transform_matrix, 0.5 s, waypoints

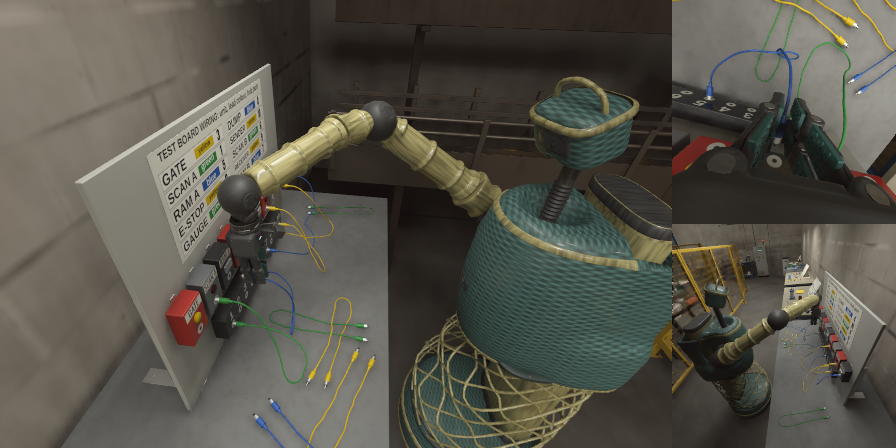R 783 170 243, -4 0 -100, 2 100 0, 12. Base. Camera 539 746 831, 6 -81 -58, -100 -10 2
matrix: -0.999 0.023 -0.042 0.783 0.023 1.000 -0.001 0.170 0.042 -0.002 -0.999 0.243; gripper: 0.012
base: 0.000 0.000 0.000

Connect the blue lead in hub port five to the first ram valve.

matrix: -0.999 0.023 -0.042 0.804 0.023 1.000 -0.001 0.176 0.042 -0.002 -0.999 0.247; gripper: 0.000
